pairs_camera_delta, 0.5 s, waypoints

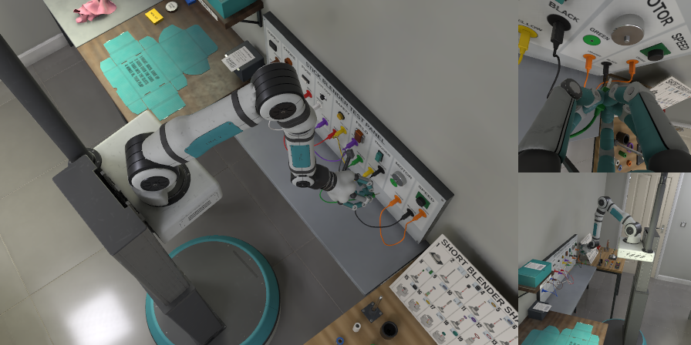R 332 69 1558, 83 28 49, -1 88 -48, 6, tips 0 -10 140, 7 -3 139, 5 7 140, -4 13 142, -12 -9 142. Base. Camera 1692, -7 -45 -89

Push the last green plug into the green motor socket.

position x=+19 y=-9 z=+12 rotation rx=-6.3 ry=-8.9 rz=-14.8 grip=-4 thumb thumb_x=+0 thumb_y=+11 thumb_z=-8 index index_x=-17 index_y=+6 index_z=-14 middle middle_x=-12 middle_y=-16 middle_z=-15 ring ring_x=+8 ring_y=-25 ring_z=-19 little little_x=+23 little_y=+16 little_z=-20 | base forward=+0 left=+0 turn_left=+0.0
